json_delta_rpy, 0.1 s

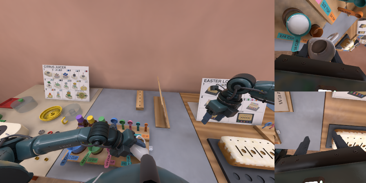R 417 -328 185, -1 0 -100, 30 -95 0, 71. L 285 21 99, 9 -65 -76, 37 -68 63, 55. Base. Head 5 38. Camera 115 8 568, 79 7 -61, 9 -100 0

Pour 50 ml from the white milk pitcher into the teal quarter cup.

{"left": {"position": {"x": -0.5, "y": 0.0, "z": -0.3}, "rotation": {"roll": -2.3, "pitch": 0.8, "yaw": -0.1}, "grip": 0.41}}
